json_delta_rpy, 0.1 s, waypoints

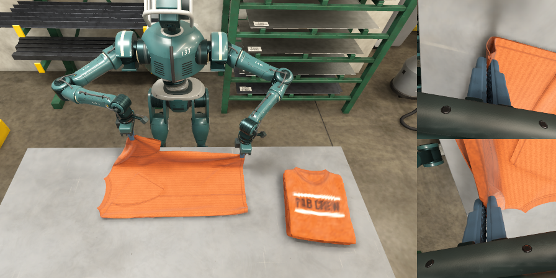R 386 -188 1011, 0 1 -100, 100 1 0, 4. L 416 327 902, 0 0 -100, 100 1 0, 3. Base. Camera 1159 108 1974, -62 4 -79, 3 100 3

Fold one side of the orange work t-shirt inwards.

{"right": {"position": {"x": 45.9, "y": 0.2, "z": -4.0}, "rotation": {"roll": 0.2, "pitch": 0.3, "yaw": 0.1}, "grip": 0.05}, "left": {"position": {"x": 14.1, "y": 0.8, "z": -2.2}, "rotation": {"roll": 0.1, "pitch": -0.3, "yaw": 0.1}, "grip": 0.00}, "base": {"forward": -0.7, "left": 0.0, "turn_left": 0.0}}
